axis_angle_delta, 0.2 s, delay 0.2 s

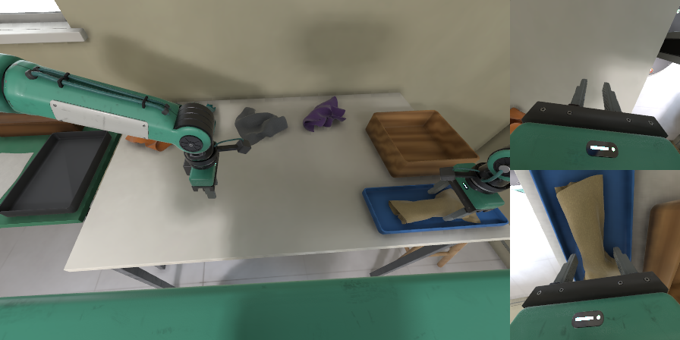R 382 -536 44, 8 0 -100, 100 2 8, 70. L 433 92 95, 0 0 -100, -100 5 0, 31. Head -3 53. Camera 128 -6 572, 60 -3 -80, -5 -100 0

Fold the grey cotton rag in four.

right position: 1.6 2.1 6.3; rotation: -0.01 1.00 0.00 4.4; gripper: 6.0
left position: 0.0 0.0 0.0; rotation: -0.92 -0.14 -0.37 0.1
